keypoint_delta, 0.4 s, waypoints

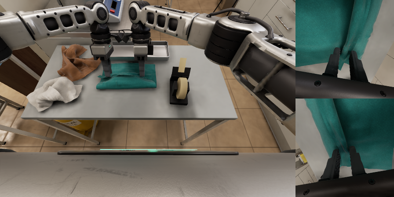R -24 413 347, 0 91 -41, 1 41 91, 20. L -168 413 346, -1 91 -41, 0 -41 -91, 20. Base. Head 0 62. Camera 1252, 0 88 47, 100 0 0

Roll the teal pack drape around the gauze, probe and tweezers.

R499469507500508515499503518 L500470509502509514503504516 B500500500 E501499
